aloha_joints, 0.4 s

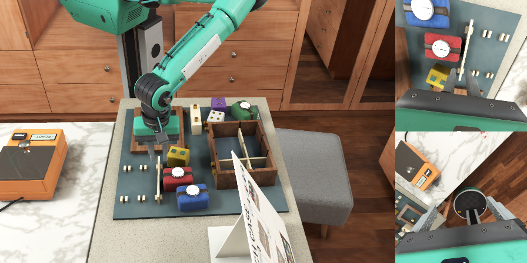R joints 114 8 -91 78 -67 97 -109, 575 59 347, 0 0 -100, 0 -100 0, 110. L joints -30 108 8 99 103 -65 49, 490 577 80, 1 0 -100, 59 -80 0, 22. Torso joints 662. Base. Camera 1043 1043 796, -64 -40 -66, -54 84 1
[-0.521, 1.887, 0.139, 1.736, 1.789, -1.131, 0.861, 0.20, 1.992, 0.134, -1.589, 1.354, -1.171, 1.694, -1.900, 1.00, 0.662, 0.000, 0.000, 0.000]

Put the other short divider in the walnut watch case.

[-0.675, 1.912, 0.180, 1.715, 1.787, -1.028, 0.869, 0.20, 1.992, 0.135, -1.589, 1.356, -1.171, 1.693, -1.899, 1.00, 0.662, 0.000, 0.000, 0.000]
